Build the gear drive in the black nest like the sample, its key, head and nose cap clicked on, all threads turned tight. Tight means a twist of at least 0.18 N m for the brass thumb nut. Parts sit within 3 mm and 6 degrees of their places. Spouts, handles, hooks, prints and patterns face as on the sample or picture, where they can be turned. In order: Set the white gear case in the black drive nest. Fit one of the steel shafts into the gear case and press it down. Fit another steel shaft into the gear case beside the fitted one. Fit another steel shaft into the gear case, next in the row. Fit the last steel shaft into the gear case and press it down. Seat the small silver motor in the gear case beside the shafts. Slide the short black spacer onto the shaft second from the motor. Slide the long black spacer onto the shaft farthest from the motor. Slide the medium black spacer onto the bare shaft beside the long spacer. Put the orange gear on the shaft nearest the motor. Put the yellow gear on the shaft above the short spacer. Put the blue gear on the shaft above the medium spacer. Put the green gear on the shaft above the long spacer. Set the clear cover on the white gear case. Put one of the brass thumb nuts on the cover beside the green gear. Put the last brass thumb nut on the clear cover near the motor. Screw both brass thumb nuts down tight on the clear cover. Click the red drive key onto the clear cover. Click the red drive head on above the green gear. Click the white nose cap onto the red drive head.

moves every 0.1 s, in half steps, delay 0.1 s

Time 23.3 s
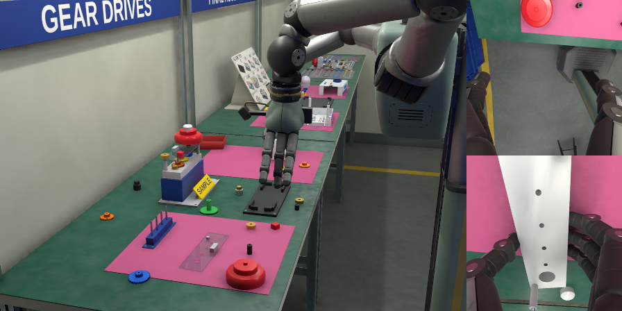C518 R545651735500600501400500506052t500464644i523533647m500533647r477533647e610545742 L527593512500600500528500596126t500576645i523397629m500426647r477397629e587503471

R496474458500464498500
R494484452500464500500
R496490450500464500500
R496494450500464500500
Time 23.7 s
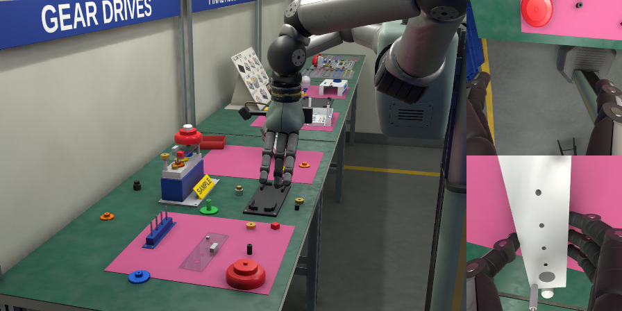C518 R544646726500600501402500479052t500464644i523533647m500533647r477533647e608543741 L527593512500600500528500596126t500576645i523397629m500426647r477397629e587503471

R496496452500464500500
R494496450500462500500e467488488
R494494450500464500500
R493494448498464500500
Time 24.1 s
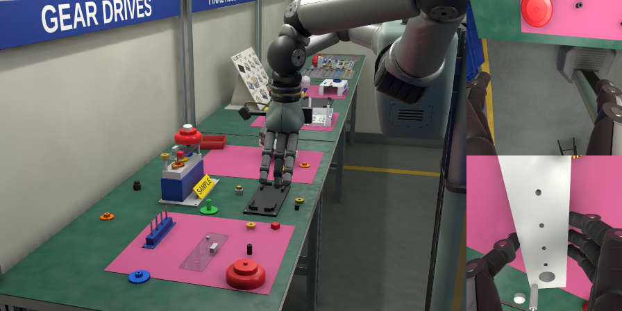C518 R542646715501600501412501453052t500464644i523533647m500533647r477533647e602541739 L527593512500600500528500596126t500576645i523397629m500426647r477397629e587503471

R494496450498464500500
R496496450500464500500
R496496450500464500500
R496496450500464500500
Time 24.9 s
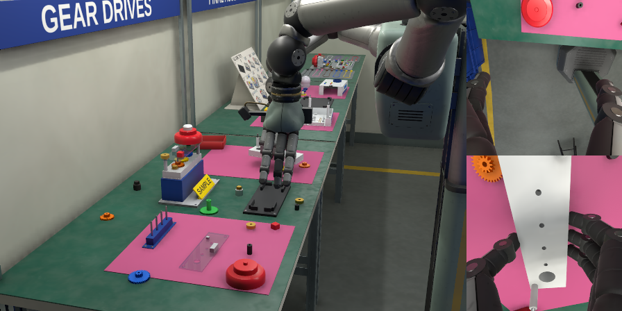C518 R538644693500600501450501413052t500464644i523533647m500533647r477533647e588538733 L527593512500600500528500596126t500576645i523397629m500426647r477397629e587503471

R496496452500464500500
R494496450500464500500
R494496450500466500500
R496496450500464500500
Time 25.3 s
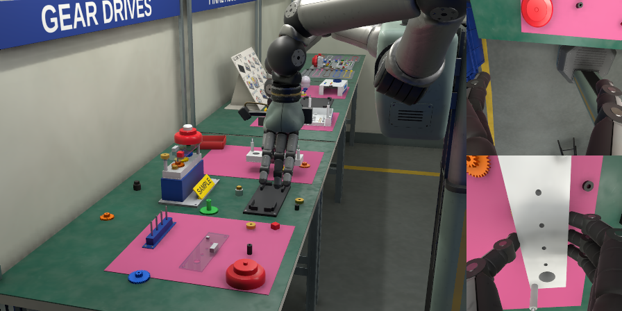C518 R536644682501600500476500403052t500464644i523533647m500533647r477533647e580537727 L527593512500600500528500596126t500576645i523397629m500426647r477397629e587503471

R496494452498464500500
R496496452498464500500
R496496452500464500500
R496496450500464500500e462486462
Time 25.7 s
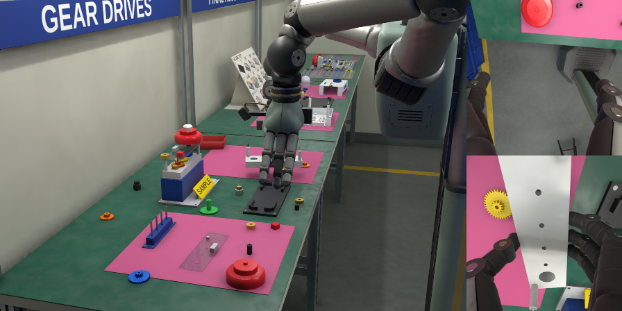C518 R535643671501600500504500400052t500464644i523533647m500533647r477533647e572536721 L527593512500600500528500596126t500576645i523397629m500426647r477397629e587503471

R494496450500464500500e464488464
R494496452498464500500e468496466
R496496450498464500500
R496494452500464500500
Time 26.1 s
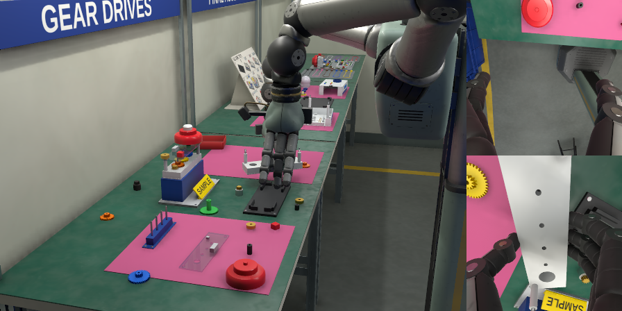C518 R533643660501600500531499405052t500464644i523533647m500533647r477533647e565534713 L527593512500600500528500596126t500576645i523397629m500426647r477397629e587503471

R496494452500464500500
R494496452498464502500
R496496452498464502500
R496496452500464500500
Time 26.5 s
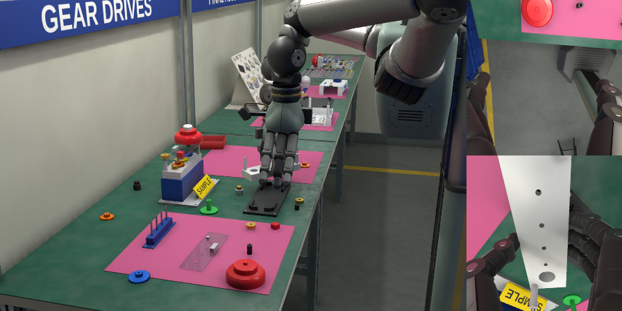C518 R531642649501600500557499418052t500464644i523533647m500533647r477533647e559533705 L527593512500600500528500596126t500576645i523397629m500426647r477397629e587503471

R496496452500464500500
R496496452500464500500e476490453
R496496452500464500500
R494496450498464500500
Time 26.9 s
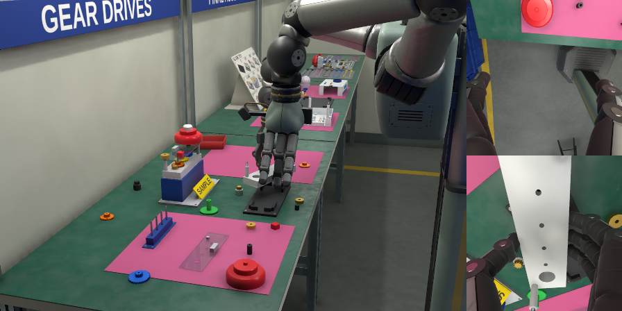C518 R529642638501600500577499436052t500464644i523533647m500533647r477533647e553531695 L527593512500600500528500596126t500576645i523397629m500426647r477397629e587503471

R494498452498464500500
R496502454500464500500
R496514462500466502500
R499522472498466502500
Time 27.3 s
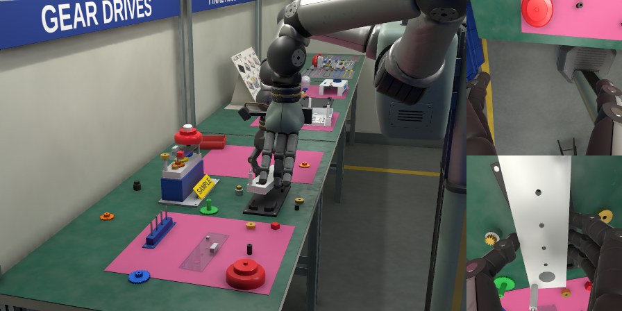C518 R527642627501600500592499460052t500464644i523533647m500533647r477533647e549532685 L527593512500600500528500596126t500576645i523397629m500426647r477397629e587503471

R501516486498480500500
hold
hold
hold
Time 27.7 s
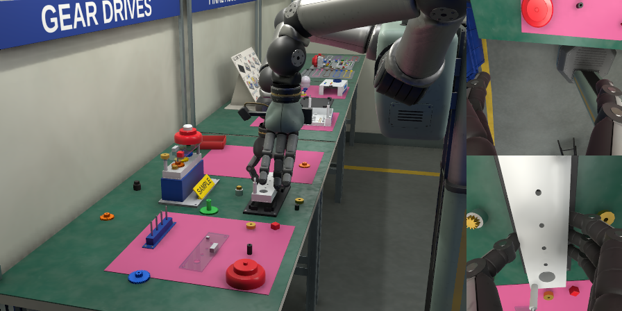C518 R527646625501600499596499471052t500464644i523533647m500533647r477533647e548533684 L527593512500600500528500596126t500576645i523397629m500426647r477397629e587503471

hold
hold
hold
R500498504
hold
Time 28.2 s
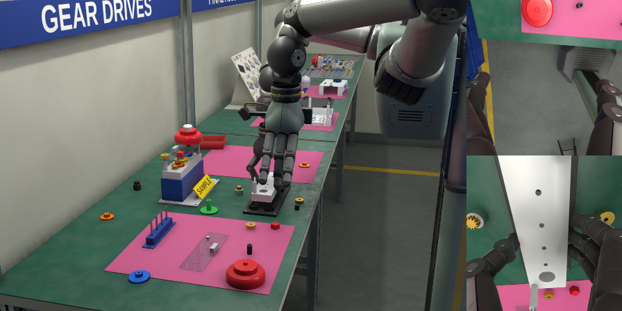C518 R527645625501600499596499471052t500464644i523533647m500533647r477533647e548533684 L527593512500600500528500596126t500576645i523397629m500426647r477397629e587503471

hold
hold
R504508500502498500500
R504518500
R504520502
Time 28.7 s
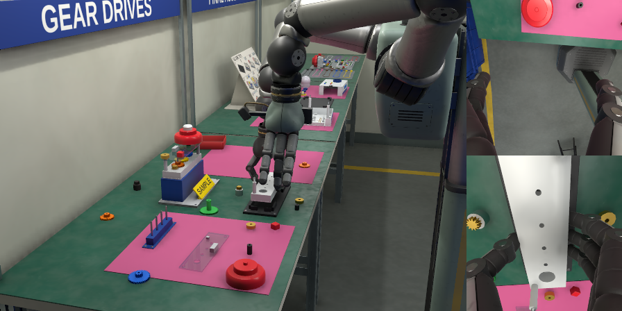C518 R527647625501600500596499472052t500464644i523533647m500533647r477533647e548535683 L527593512500600500528500596126t500576645i523397629m500426647r477397629e587503471

R502518502
R502516502
R502516500e496506490
hold
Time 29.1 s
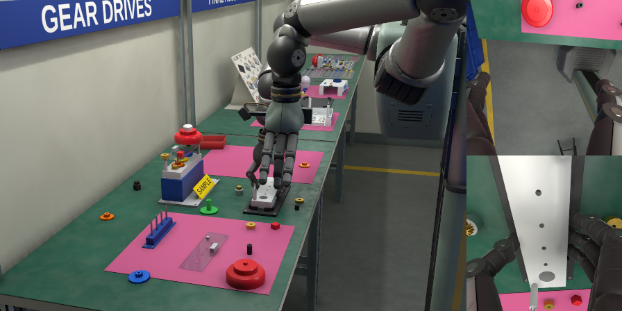C518 R527651625502600500596499472052t500464644i523533647m500533647r477533647e547537682 L527593512500600500528500596126t500576645i523397629m500426647r477397629e587503471

R502502502
hold
hold
Rt500521495i500489498m500489498r500489498
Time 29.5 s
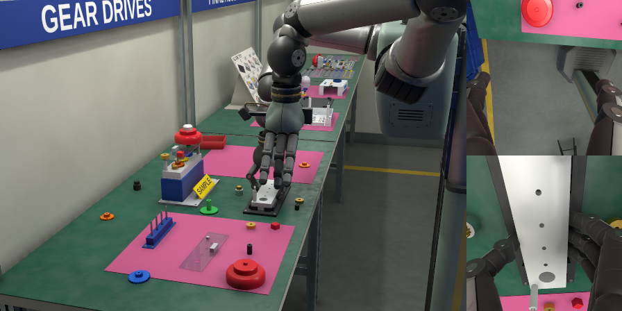C518 R527652625501600500596499472052t500464644i523533647m500533647r477533647e547537682 L527593512500600500528500596126t500576645i523397629m500426647r477397629e587503471

R502498500t500507499i500496500m500496500r500496500
Rt500499500i500501500m500501500r500501500
hold
R502496502i500501500m500501500r500501500
R502494502t500499500i500501500m500501500r500501500
R502494502t500498500i500503500m500503500r500503500
Rt500493500i500507500m500507500r500507500
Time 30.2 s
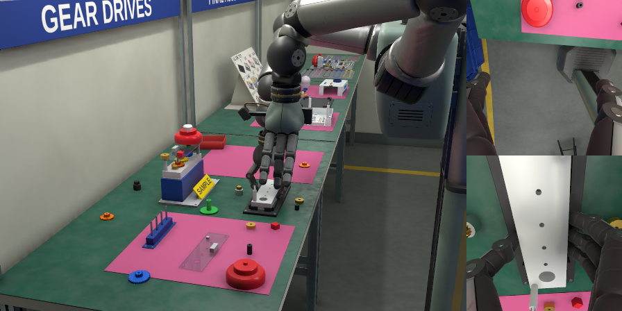C518 R527651625501600500596499472057t500461645i523536647m500536647r477536647e547536682 L527593512500600500528500596126t500576645i523397629m500426647r477397629e587503471

Rt500492500i500508500m500508500r500508500
Rt500494500
Rt500498500
hold
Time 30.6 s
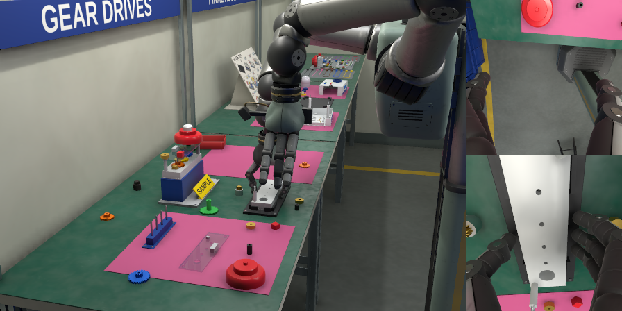C518 R527651625501600500596499472071t500454645i523543647m500543647r477543647e547536682 L527593512500600500528500596126t500576645i523397629m500426647r477397629e587503471

L502498502502498500500
L498500502504494500500
L494504502508490500500
L488508505512486501500e495532484
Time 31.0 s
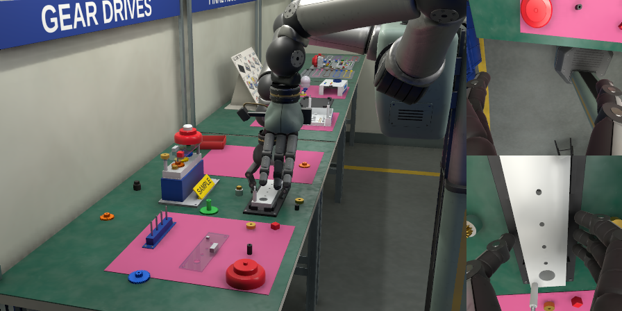C518 R527651625501600500596499472071t500454645i523544647m500544647r477544647e547536682 L526593512500600503524497597126t500576645i523397629m500426647r477397629e587504470

L484510505514480501500e495540480
L480514507518474499500e491544478
L474516509522472497500e489550477
L471520513526468495500e485560475
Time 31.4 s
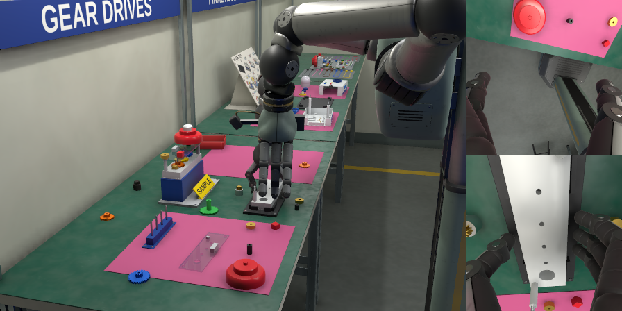C518 R527651625501600500596499472071t500454645i523544647m500544647r477544647e547537682 L521597514499599517505483598126t500576645i523397629m500426647r477397629e586514465

L467526518528466493500e481570475
L461532522530464491500e473578477
L457536528529462487500e465582482
L456540534529462483500e457580490
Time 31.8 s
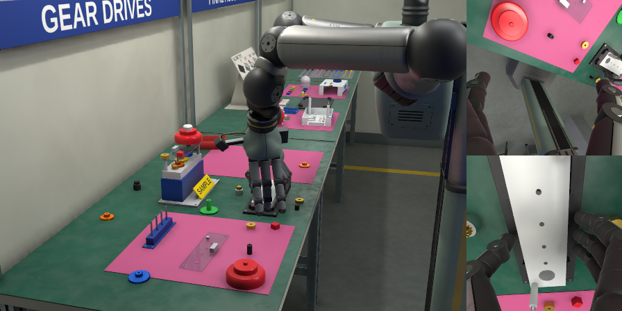C518 R527651625501600500596499472071t500454645i523544647m500544647r477544647e547536682 L512604519500592538477462590126t500576645i523397629m500426647r477397629e581530460

L452544542529464479500e448584497
L450546551527466477500e438586507
L447550561525468473500
L447548571521472471500
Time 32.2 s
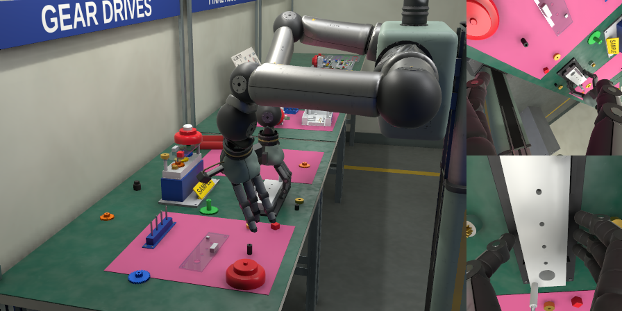C518 R527651625501600500596499472071t500454645i523544647m500544647r477544647e547536682 L501614530504582557447453571126t500576645i523397629m500426647r477397629e568548462

L450550577516474467500e414562534
L448546581510476467500e412548546
L446540585505478470500e407536555
L452540586499482470500e407524565
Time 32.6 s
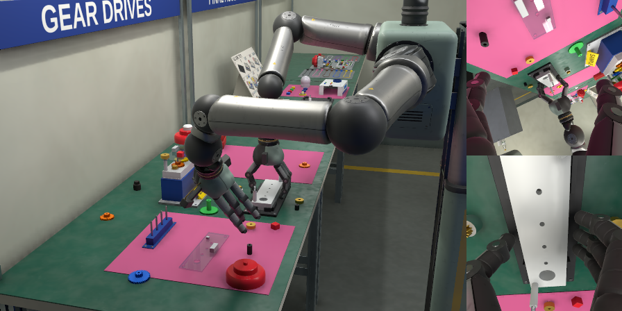C518 R527651625501600500596499472071t500454645i523544647m500544647r477544647e547537682 L489625548512574566425464555126t500576645i523397629m500426647r477397629e549559471

L452532582493482472500e407510571
L456528574485482473500e414498578
L459526562477482477500e420484580
L456520550471482481500e424468584
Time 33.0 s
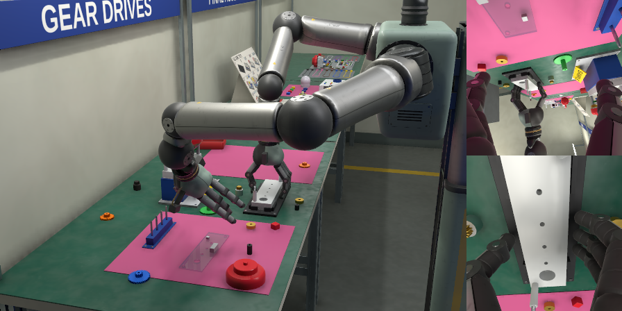C518 R527651625501600500596499472071t500454645i523544647m500544647r477544647e547536682 L478632564520577560412487546126t500576645i523397629m500426647r477397629e530559488

L452510538467480486500e432460587
L449498527466480492500e444452587
L454494508462478496500e454450576
L459492490460476500500e470450572
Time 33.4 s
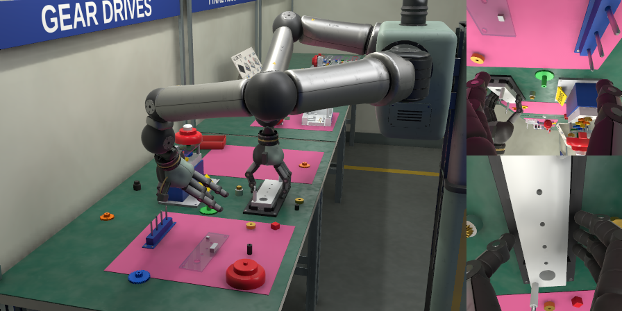C518 R527651625501600500596499472071t500454645i523544647m500544647r477544647e547536682 L467634569519589542406505533126t500576645i523397629m500426647r477397629e518549505

L461486478460476502500e475450561
L461476474462476506500e481452559
L461470472464476508500e485456557
L463466474470478509500e489460553
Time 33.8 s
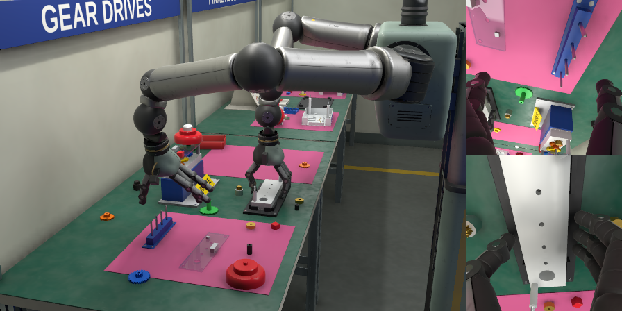C518 R527651625501600500596499472071t500454645i523544647m500544647r477544647e547536682 L457629563510598518401508513126t500576645i523397629m500426647r477397629e514538517

L467468476474482509500e494466544
L473466477481486511500e496472534
L479470481484488509500e497478528
L485478487488490507500e497486526
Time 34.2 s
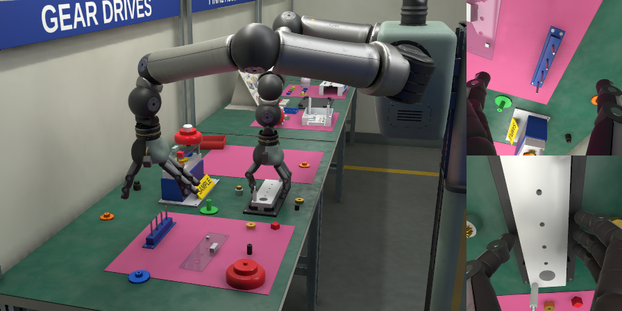C518 R527651625501600500596499472071t500454645i523544647m500544647r477544647e547536682 L450623557502600503400502500126t500576645i523397629m500426647r477397629e514531524

L492486492492494504500
hold
L502496502
hold
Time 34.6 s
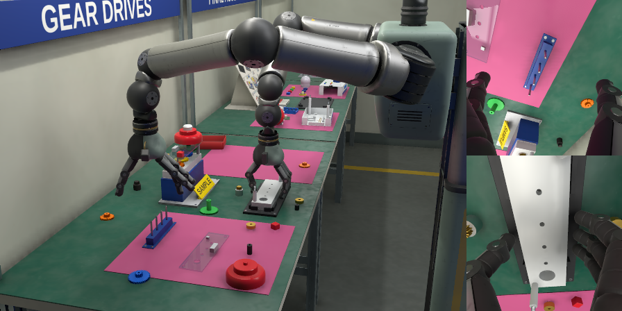C518 R527651625501600500596499472071t500454645i523544647m500544647r477544647e547536682 L449621556500600500400500497126t500576645i523397629m500426647r477397629e514530525

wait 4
L508496502
hold
hold
hold
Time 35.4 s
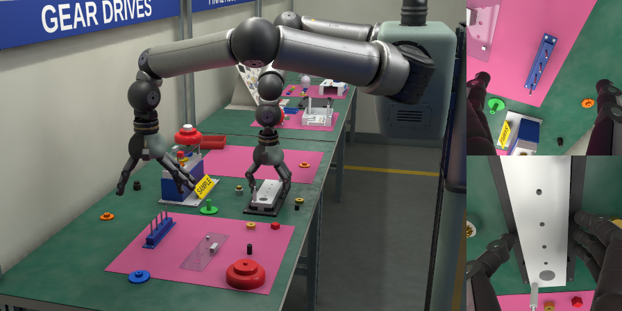C518 R527651625501600500596499472071t500454645i523544647m500544647r477544647e547536682 L449621556500600500400500497126t500576645i523397629m500426647r477397629e514529525

R502486502 L504516502t500498500m500503500
R502470504 L504534502t500494500m500506500
R503446514 L502546502t500491500m500509500
R503426530 L502550502t500490500m500510500
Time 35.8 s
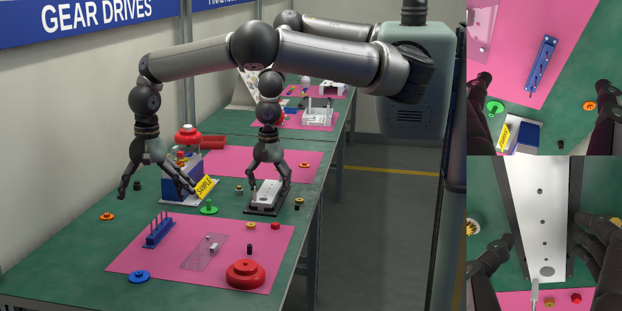C518 R527647625501600500596499472071t500454645i523544647m500544647r477544647e549532684 L449626556500600500400500497123t500572645i523397629m500431647r477397629e513533525

R499422558 L504546502t500490500m500510500
R496432582e543450566 L504536502t500492500m500510500
R497450596500500500500e550460572 L504518502t500493500m500511500
R497462604e552472570 L504504502t500494500m500511500
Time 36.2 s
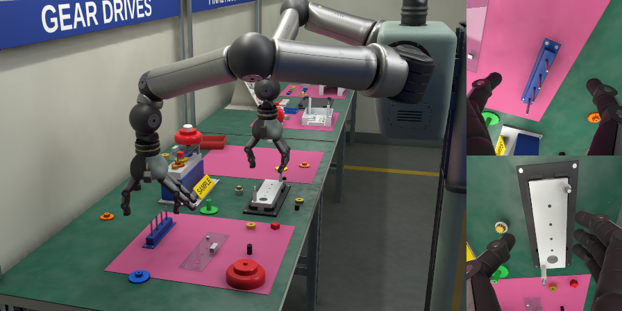C518 R526631639501600500596499472071t500454645i523544647m500544647r477544647e558521698 L449636556500600500400500497100t500561646i523397629m500443647r477397629e512537525

R495472606 Lt500494499m500511500
R493478608 Lt500493499m500511500
R495482606502500502500 Lt500492499m500511500
R495482608 Lt500492500m500512500
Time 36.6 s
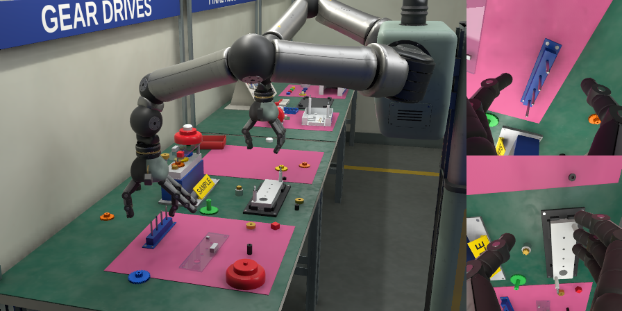C518 R525626663501600500596499472071t500454645i523544647m500544647r477544647e571519713 L449636556500600500400500497080t500554645i523397629m500456647r477397629e512538525

R495484606e548494544 Lt500491500m500512500
R495488604e544506542 L502498500t500491500m500512500
R494500586e532526538 Lt500491500m500512500
R497514566 Lt500491500m500512500
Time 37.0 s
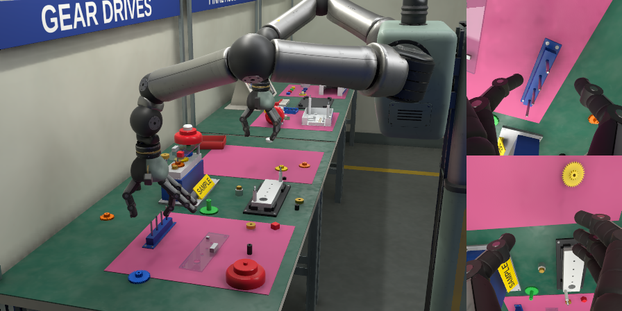C518 R524623686500600500596500472071t500454645i523544647m500544647r477544647e581520723 L449636556500600500400500497057t500545645i523397629m500470647r477397629e512538525

R500512536 Lt500490500m500512500
Lt500489500m500506500
R502498498 Lt500488500m500505500
Lt500488500
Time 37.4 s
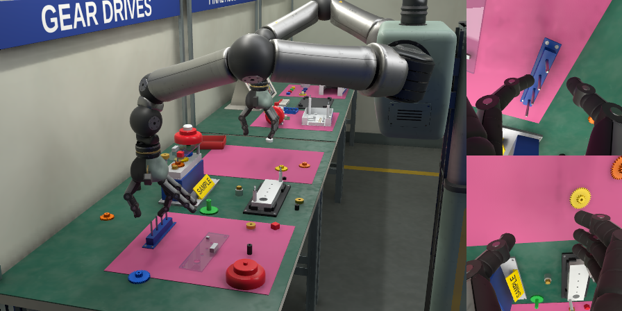C518 R524625693501600501596500472071t500454645i523544647m500544647r477544647e583522725 L449636557500600500400500497035t500534645i523397629m500481647r477397629e512538525

Lt500488500
Lt500493499m500502499
Lt500491497i500502501m500515494r500502501
R502500498 Lt500498500i500501500m500501500r500501500
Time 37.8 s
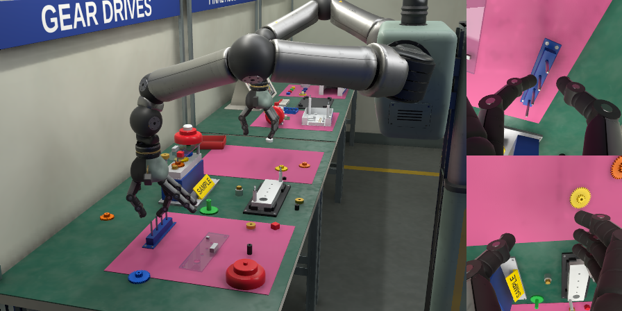C518 R523625693501600501596500472071t500454645i523544647m500544647r477544647e582522725 L449636557500600500400500497021t500523645i523397629m500484646r477397629e512538525

Lt500496500i500500499r500500499
R502498498 Li500498499r500498499
Lt500491497i500500501m500512495r500500501
L502498500t500498500i500499500m500498500r500499500
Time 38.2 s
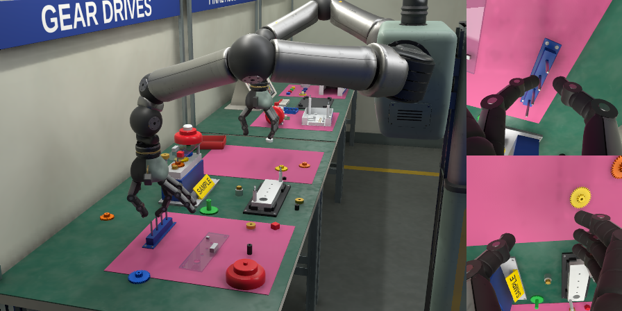C518 R523625692501600501596500472071t500454645i523544647m500544647r477544647e582522725 L449636557500600500400500497015t500519644i523397629m500486647r477397629e512538525

L500506496t500500501
L498518492500498502500
L498528492
L500530496
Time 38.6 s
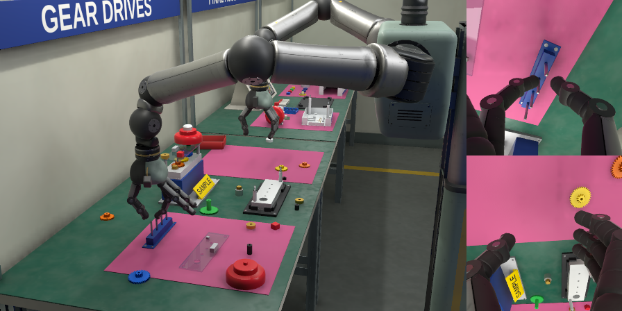C518 R523625692501600501596500472071t500454645i523544647m500544647r477544647e582522725 L449639556500600500400500496015t500517645i523397629m500485646r477397629e512540525

L502522500e496528504
L502508500
hold
hold
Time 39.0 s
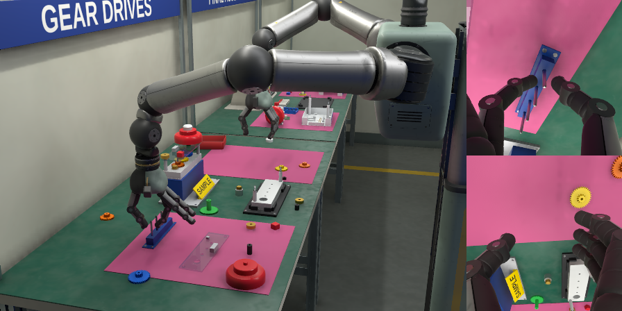C518 R523625692501600501596500472071t500454645i523544647m500544647r477544647e582522725 L448643555499600500400499496016t500518645i523397629m500484646r477397629e512543525

hold
Lt500496500m500503500
Lt500495500m500504500
Lt500495500m500505500
Lt500495500m500505500
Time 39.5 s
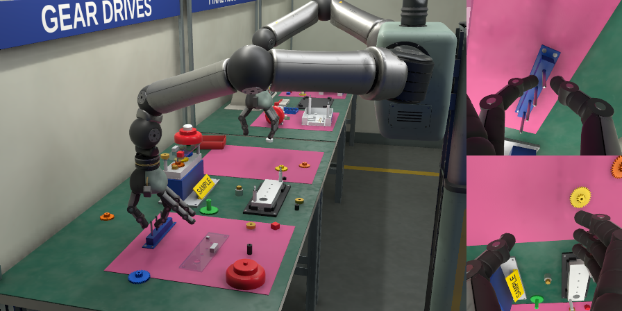C518 R523625692501600501596500472071t500454645i523544647m500544647r477544647e582522725 L448643555499600500400499496010t500515645i523397629m500487646r477397629e512543525

Lt500495500m500505500
Lt500495500m500505500
Lt500495500m500505500
Lt500498499i500501501m500504498r500501501
